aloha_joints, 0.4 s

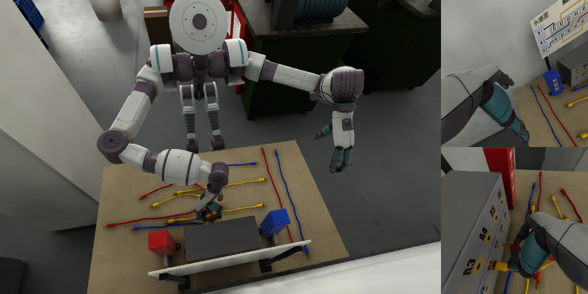R joints 116 29 -94 100 -121 97 0, 810 -59 67, 49 28 -82, -8 -93 -37, 3, tips 26 40 133, 27 71 135, 9 56 78. L joints 114 60 -45 102 71 -98 33, 736 384 416, 0 0 -100, -100 0 0, 119, tips 22 14 152, 30 -130 154, 6 -130 154. Torso joints 388. Base. Camera 1073 -98 1069, -54 13 -83, 19 98 3
[1.985, 1.048, -0.794, 1.787, 1.239, -1.718, 0.570, 1.00, 0.022, 0.014, 0.152, 0.030, -0.130, 0.154, 0.006, -0.130, 0.154, 2.024, 0.507, -1.642, 1.740, -2.114, 1.687, -0.005, 0.03, 0.026, 0.040, 0.133, 0.027, 0.071, 0.135, 0.009, 0.056, 0.078, 0.388, 0.000, 0.000, 0.000]

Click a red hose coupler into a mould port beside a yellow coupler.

[1.986, 1.048, -0.794, 1.787, 1.239, -1.719, 0.570, 1.00, 0.022, 0.014, 0.152, 0.030, -0.130, 0.154, 0.006, -0.130, 0.154, 2.026, 0.500, -1.640, 1.708, -2.099, 1.665, -0.072, 0.00, 0.028, 0.049, 0.129, 0.029, 0.062, 0.131, 0.009, 0.056, 0.078, 0.388, 0.000, 0.000, 0.000]
